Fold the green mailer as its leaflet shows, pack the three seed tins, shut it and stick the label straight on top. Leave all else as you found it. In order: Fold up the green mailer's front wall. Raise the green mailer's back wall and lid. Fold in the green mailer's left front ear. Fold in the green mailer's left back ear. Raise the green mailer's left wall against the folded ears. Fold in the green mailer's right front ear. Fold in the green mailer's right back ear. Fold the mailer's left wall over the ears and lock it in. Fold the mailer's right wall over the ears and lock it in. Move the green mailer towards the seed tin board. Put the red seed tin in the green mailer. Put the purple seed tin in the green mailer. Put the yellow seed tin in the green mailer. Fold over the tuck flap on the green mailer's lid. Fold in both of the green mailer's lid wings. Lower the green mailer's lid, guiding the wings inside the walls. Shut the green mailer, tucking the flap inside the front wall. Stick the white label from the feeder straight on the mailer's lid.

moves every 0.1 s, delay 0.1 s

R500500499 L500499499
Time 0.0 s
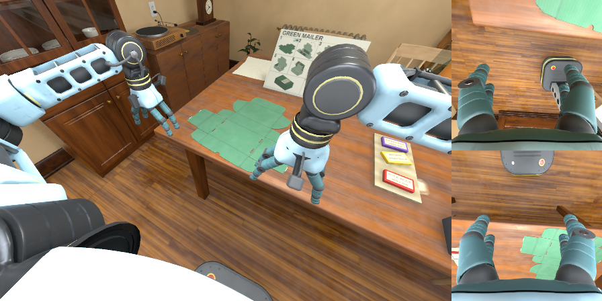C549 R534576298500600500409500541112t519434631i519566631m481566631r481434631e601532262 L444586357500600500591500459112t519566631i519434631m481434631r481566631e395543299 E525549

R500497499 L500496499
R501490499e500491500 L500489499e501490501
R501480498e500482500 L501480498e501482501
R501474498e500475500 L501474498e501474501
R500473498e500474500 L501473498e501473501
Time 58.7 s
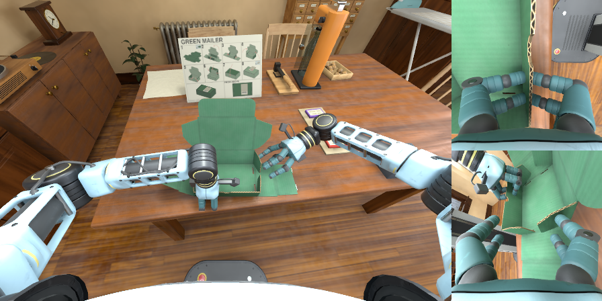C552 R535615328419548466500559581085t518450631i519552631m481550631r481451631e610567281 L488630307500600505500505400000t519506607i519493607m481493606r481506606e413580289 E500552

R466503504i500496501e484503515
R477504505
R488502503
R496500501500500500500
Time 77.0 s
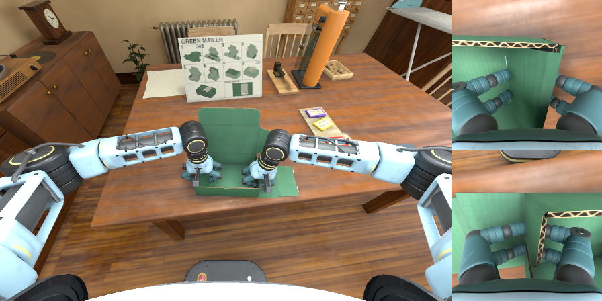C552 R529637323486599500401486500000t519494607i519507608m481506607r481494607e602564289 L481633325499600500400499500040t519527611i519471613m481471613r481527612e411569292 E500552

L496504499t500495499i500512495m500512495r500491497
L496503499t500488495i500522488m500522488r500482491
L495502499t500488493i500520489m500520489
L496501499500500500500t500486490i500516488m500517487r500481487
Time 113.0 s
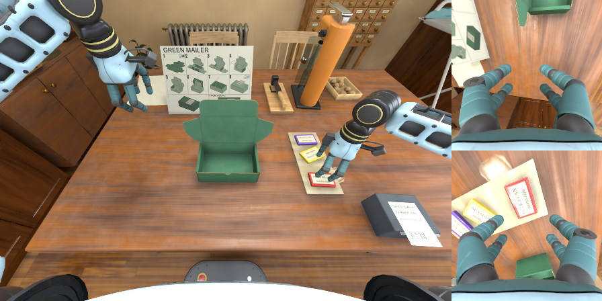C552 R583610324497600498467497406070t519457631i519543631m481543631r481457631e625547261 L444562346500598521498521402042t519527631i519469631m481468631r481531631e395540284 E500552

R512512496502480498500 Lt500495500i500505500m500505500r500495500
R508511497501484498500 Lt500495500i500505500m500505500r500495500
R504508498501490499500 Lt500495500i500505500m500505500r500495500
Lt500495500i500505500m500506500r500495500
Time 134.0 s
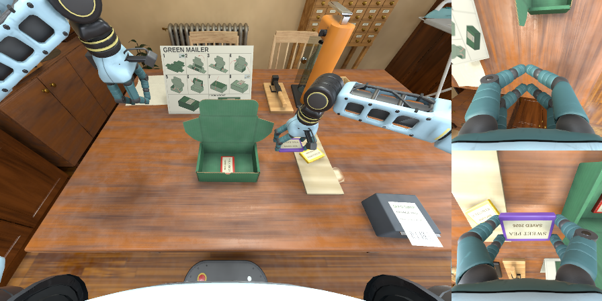C552 R555606344500599515400500497078t519454631i519548631m481548631r481454632e611543284 L444562346500598521498521402000t519505630i519492630m481494631r481507631e395540284 E500552

R434497488 Li500504499
R433498493500501501500
R432499497
R433501499e447500528
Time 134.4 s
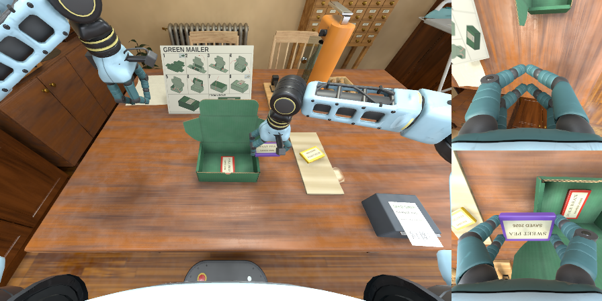C552 R533604339501599514400501497078t519454631i519548631m481548631r481454632e599541293 L444562346500598521498521402000t519505630i519492631m481494631r481507631e395540284 E500552

R436504500e446501524
R442508500
R456514499
R471518499
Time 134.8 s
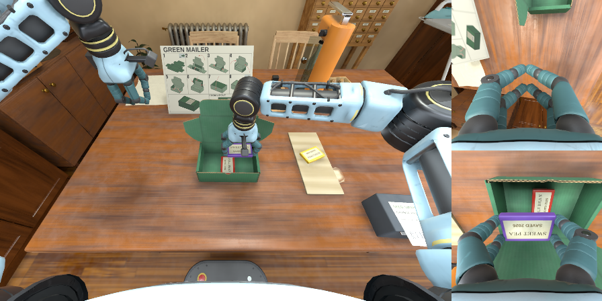C552 R511606338501599514400501498078t519454631i519548631m481548631r481454632e581541302 L444562345500598521498521402000t519505630i519492631m481494631r481507631e395540284 E500552

R486514499
Lm500504498
hold
R501500500
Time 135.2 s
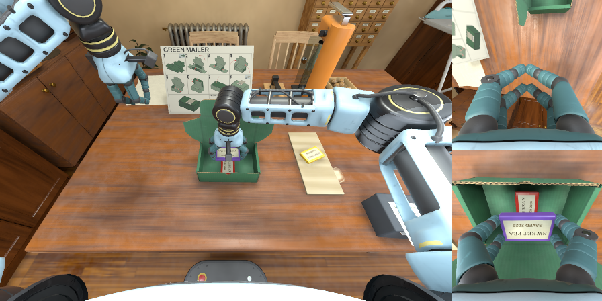C552 R503611338500599514400500498078t519454631i519548631m481548631r481454632e574544304 L444562345500598521498521402000t519505630i519492631m481494631r481507631e395540284 E500552

hold
hold
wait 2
R502499498
hold
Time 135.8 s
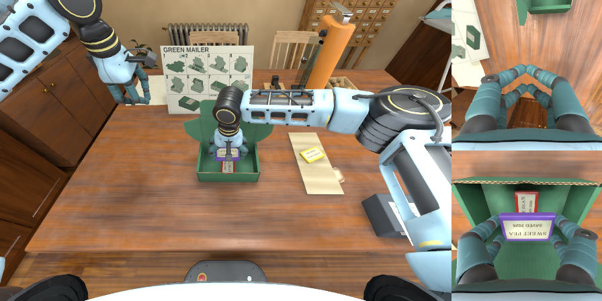C552 R503611339500599514400500498078t519454631i519548631m481548631r481454632e574544304 L444562345500598521498521402000t519505630i519492631m481494630r481507631e395540284 E500552

R502499499 Li500503498
hold
hold
R501511499
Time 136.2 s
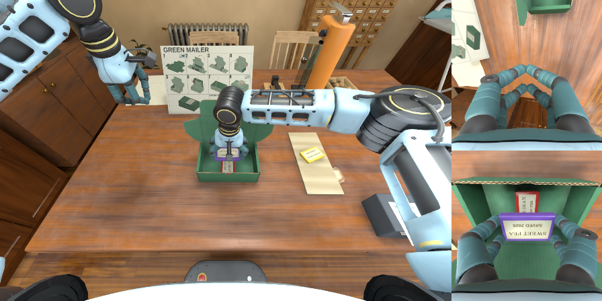C552 R504611338500599514400500498078t519454631i519548631m481548631r481454632e575544304 L444562345500598521498521402000t519505630i519492630m481494630r481507631e395540284 E500552

R501523500500501500500
R500534500
R500538500500502500500
R500535500e493516501 Lm500503499
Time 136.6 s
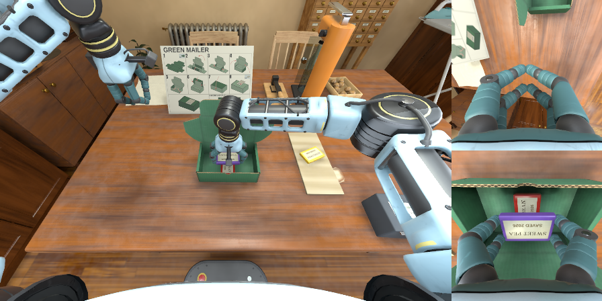C552 R504619339500599514400500499078t519454631i519548631m481548631r481454632e574547304 L444562345500598521498521402000t519505630i519492630m481494630r481507631e395540284 E500552

R501528499t500519499i500468497m500467497r500531496e493511501
R501516499t500506500i500489500m500489500r500511500
Rt500499500i500501500m500501500r500499500
Rt500497500i500503500m500503500r500497500
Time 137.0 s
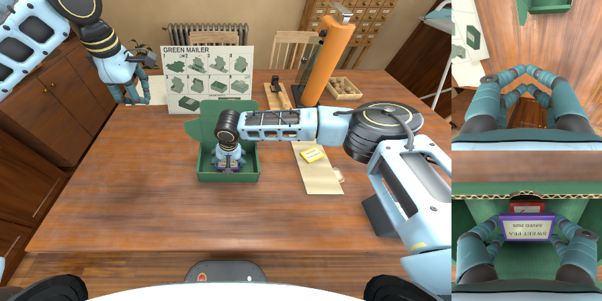C552 R504628339500599514400500500080t519453631i519549631m481549631r481453631e572552304 L444562345500598521498521402000t519505630i519492630m481494631r481507631e395540284 E500552

R501500499t500495500i500505500m500505500r500495500
Rt500487500i500511500m500511500r500488500
Rt500489500i500509500m500509500r500490500
Rt500494500i500505500m500505500
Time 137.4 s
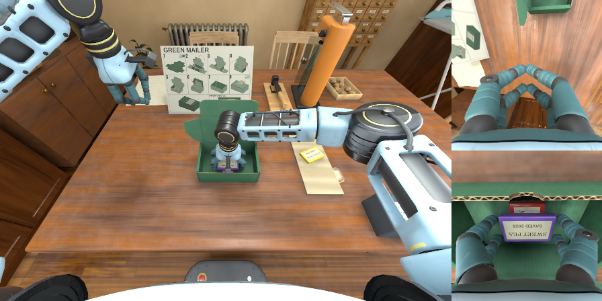C552 R504629339500599514400500500097t519443631i519557631m481557631r481445632e572552304 L444562345500598521498521402000t519505630i519492630m481494631r481507631e395540284 E500552

hold
Ri500499500
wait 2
R501488498
R502475498
R507459497
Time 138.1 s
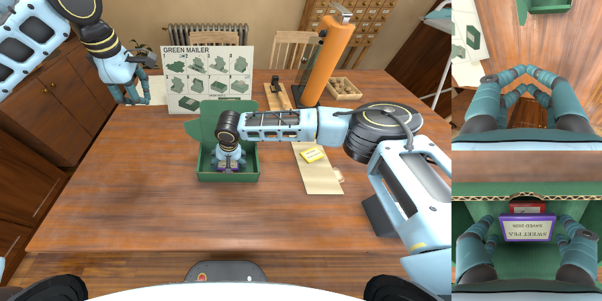C552 R504628339500599514400500500102t519440631i519559631m481560631r481440631e572552304 L444562345500598521498521402000t519505630i519492630m481494631r481507631e395540284 E500552

R516451496500501500500
R531452496499508501500
R547459496498516501500t500506500i500494500m500494500r500505500e542481486
R560472496497522502500t500512500i500488500m500488500r500511500e548485481 Lm500504498
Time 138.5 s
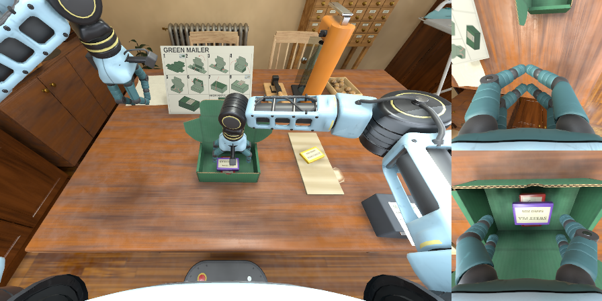C552 R508613338500599514400500502102t519441631i519559631m481560631r481440631e579545303 L444562345500598521498521402000t519505630i519492630m481494631r481507631e395540284 E500552

R567483496497524501500t500512500m500488500
R570492497496525501500t500511500i500489500m500489500r500510500
R572496498496525501500t500505500i500496500m500496500r500508500
R572499502496525502500t500504500i500496500m500496500r500504500
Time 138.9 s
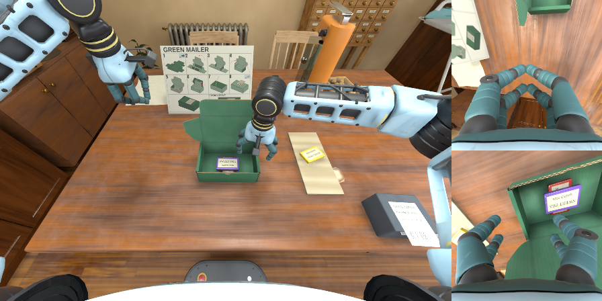C552 R529605337501599511404498528078t519453631i519548631m481548631r481451632e596541295 L444562345500598521498521402000t519505630i519492630m481494630r481507631e395540284 E500552

R572500505497525501500i500497500m500497500r500503500e536501470
R571502511497525501500t500503500i500495500m500495500r500503500
R569503515497525501500t500510499i500485499m500485499r500515499
R567505521497525501500t500499500i500499500m500499500r500501500
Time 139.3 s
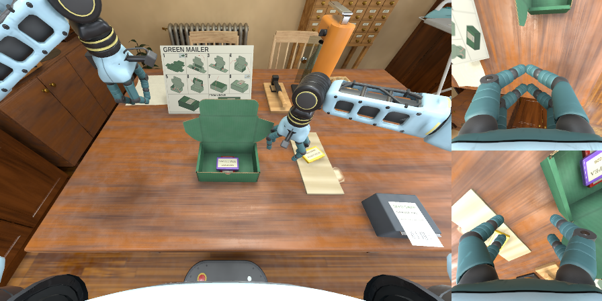C552 R553605339502600507417497555070t519457631i519543631m481544631r481456632e610541285 L444561346500598521498521402000t519505630i519492630m481494630r481507631e395540284 E500552

R565508524497525501500t500497500i500503500
R561512525498525501500
R556517522498525501500e500506501
R545522516498522500500
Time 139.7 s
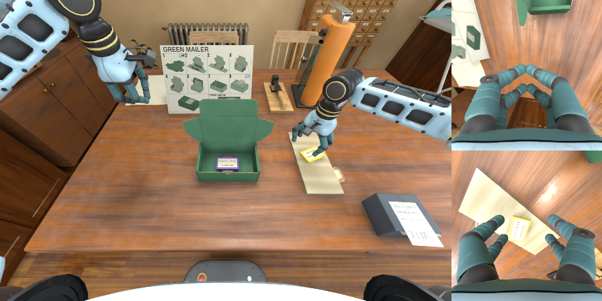C552 R576607347501600502436498577068t519458631i519541631m481541631r481458632e614544280 L444561346500598521498521402000t519505630i519492630m481494630r481507631e395540284 E500552

R533523510499519500500
R519517505499512500500
Lm500503499
hold
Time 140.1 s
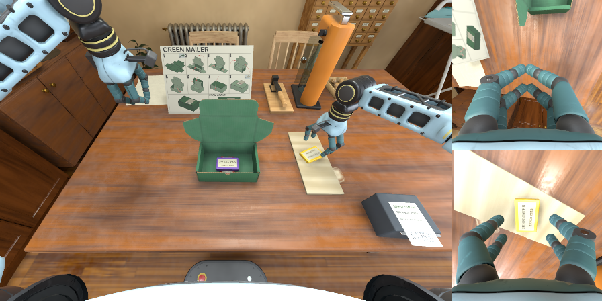C552 R589615352500600500456500590070t519457631i519543631m481542631r481457632e614547280 L444562345500598521498521402000t519505630i519492630m481494630r481507631e395540284 E500552

hold
hold
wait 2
R498499499
hold
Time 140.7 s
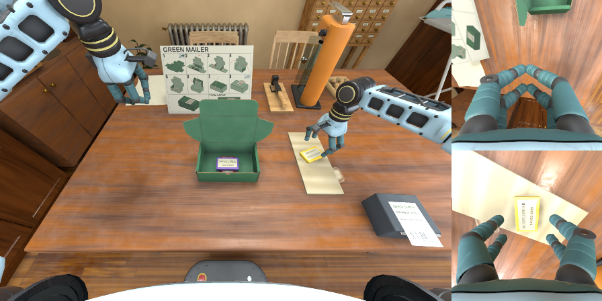C552 R589615352500600500457500590070t519457631i519543631m481542631r481457632e614547281 L444562345500598521498521402000t519505630i519492630m481494631r481507631e395540284 E500552

hold
hold
hold
R499509499
R499519499
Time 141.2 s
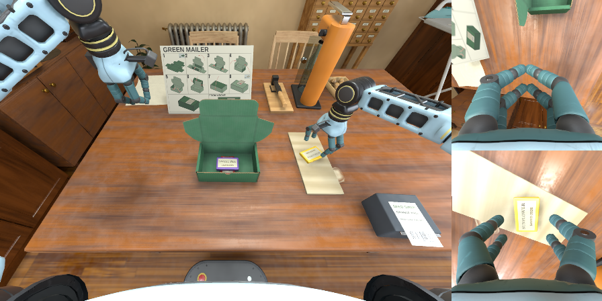C552 R589615352500600500457500590070t519457631i519543631m481542631r481457632e614547281 L444562345500598521498521402000t519505630i519492630m481494631r481507631e395540284 E500552

R500528498
R500530498
R500528498
R500522499
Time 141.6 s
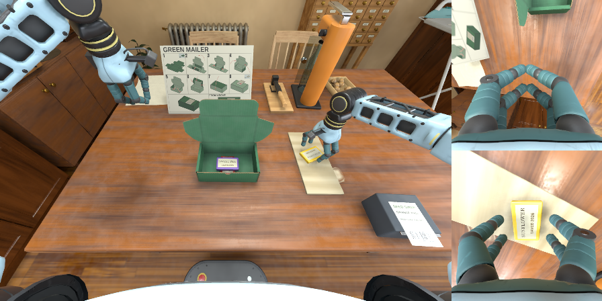C552 R589625352500600499457501590070t519457631i519543631m481542631r481457632e613550282 L444562345500598521498521402000t519505630i519492630m481494631r481507631e395540284 E500552

R500513499
R500506499
Lm500504498
Rt500506500i500494500m500494500r500505500
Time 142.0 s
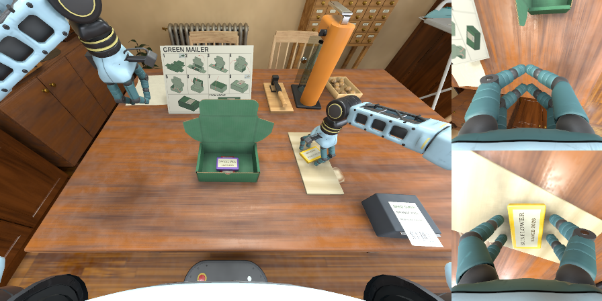C552 R589630352500600500457500590070t519457631i519543631m481542631r481457632e612552282 L444562345500598521498521402000t519505630i519492630m481494631r481507631e395540284 E500552

Rt500512500i500488500m500488500r500511500 Li500504499
Rt500512500
Rt500505500i500495500m500495500r500510500
Rt500499500i500500499m500500499r500505500
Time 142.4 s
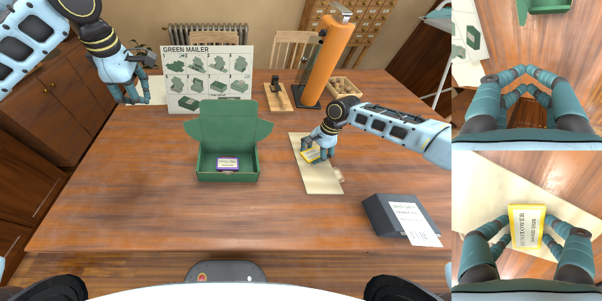C552 R589630352500600500457500590052t519467631i519535631m481534631r481465632e612552282 L444562345500598521498521402000t519505630i519492630m481494630r481507631e395540284 E500552

Rt500512497i500482496m500482496r500517496
Rt500524493i500464488m500464488r500533489
Rt500532488i500453479m500452478r500546478
hold
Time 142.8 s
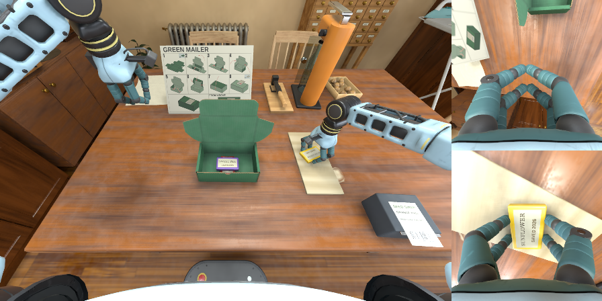C552 R589630352500600500457500590049t519469630i519533631m481533631r481468631e612552282 L444562345500598521498521402000t519505630i519492630m481494630r481507631e395540284 E500552

hold
R499487499500495500500t500529490r500544479
R497475498500489500500
R488463496501482500500e503485498
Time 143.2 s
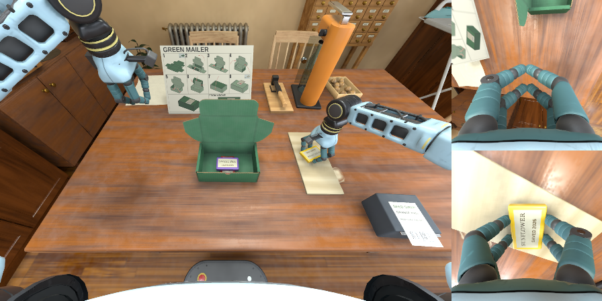C552 R589628352500600500455500589048t519469630i519533631m481533631r481469631e612552282 L444562345500598521498521402000t519505630i519492630m481494630r481507631e395540284 E500552

R477458492501478500500e502483498
R462460488500476500500e498484502 Lm500503499
R450467484499475500500e493487508
R441476482499475500500
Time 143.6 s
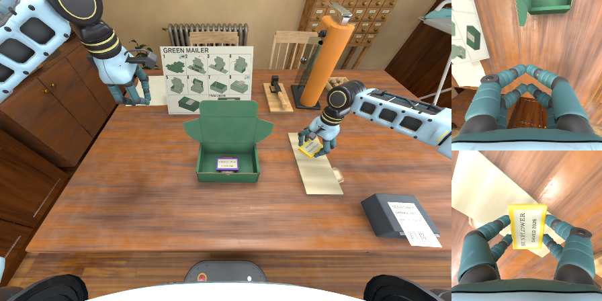C552 R580615349500600501434500575048t519469630i519533631m481533631r481469631e613547281 L444562345500598521498521402000t519505630i519492630m481494630r481507631e395540284 E500552

R437482481500475500500 Li500503499
R435485481500476500500
R435487481500476500500
R434488483499475500500e472493524
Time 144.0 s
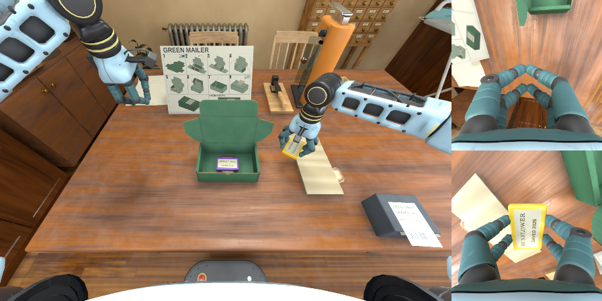C552 R559609343501600501415500552048t519469630i519533631m481533631r481469631e610544285 L444562345500598521498521402000t519505630i519492631m481494631r481507631e395540284 E500552

R434490485499475501500e467493526
R433492489500475501500
R433494492500476501500
R432497496500476501500
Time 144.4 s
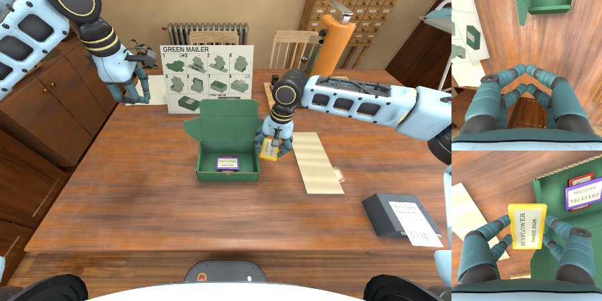C552 R536605339501600500403500525048t519469630i519533631m481533631r481469631e600541293 L444561345500598521498521402000t519505630i519492631m481494631r481507631e395540284 E500552

R433499499500477500500
R436503502500483500500e445501521
R441507503
R455513502
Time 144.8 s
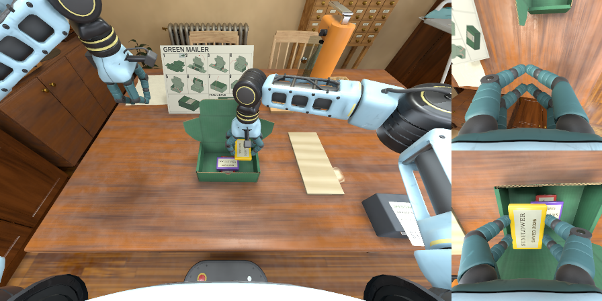C552 R514605338501600500400501501048t519469630i519533631m481533631r481469631e583542301 L444562345500598521498521402000t519505630i519492631m481494631r481507631e395540284 E500552

R471518501
R486515500
hold
hold
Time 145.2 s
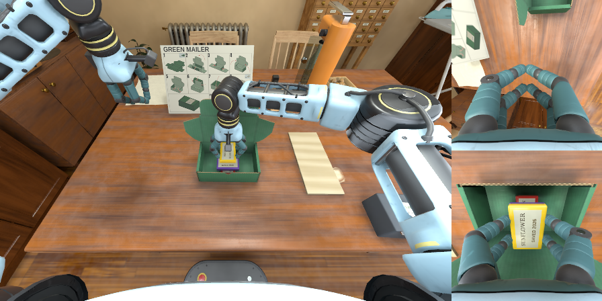C552 R503610339501600500400501500048t519469630i519533631m481533631r481469631e571544304 L444561345500598521498521402000t519505630i519492631m481494631r481507631e396540284 E500552

Lm500504498
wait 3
R502500499
R503500499
hold
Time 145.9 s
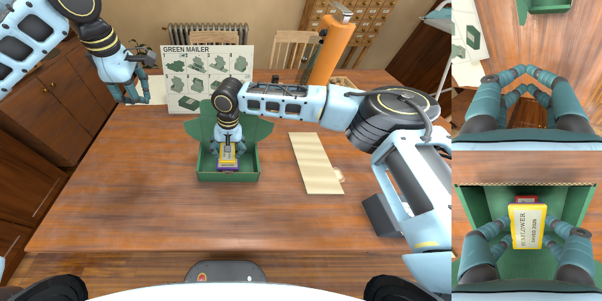C552 R503611339501600500400501500048t519469630i519533631m481533631r481469631e571545304 L444561345500598521498521402000t519505630i519492631m481494630r481507631e395540284 E500552

hold
hold
hold
R501508501
R501518502
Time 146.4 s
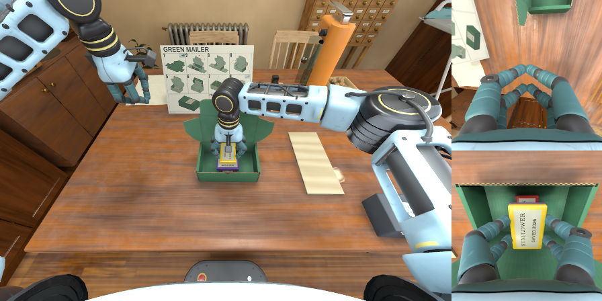C552 R504611339501600500400501500048t519469630i519533631m481533631r481469631e571545304 L444561345500598521498521402000t519505630i519492631m481494630r481507631e395540284 E500552

R501528503
R501531502
R501529501
R501523500t500522494i500464487m500463486r500534487 Lm500503499
